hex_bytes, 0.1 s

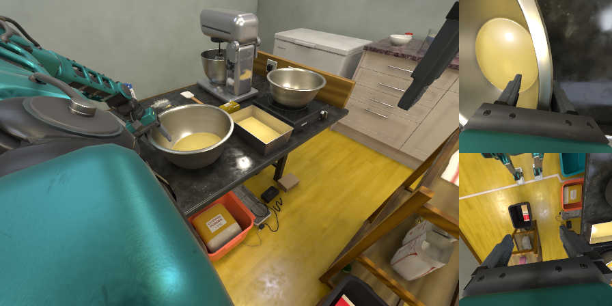R 215 86 136, 0 100 0, -62 0 79, 94. L -255 452 547, 38 92 7, -88 38 -27, 56. Camera 545, 0 68 73, 100 0 0

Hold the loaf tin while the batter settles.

8008008008008008000008028067AC800800800679
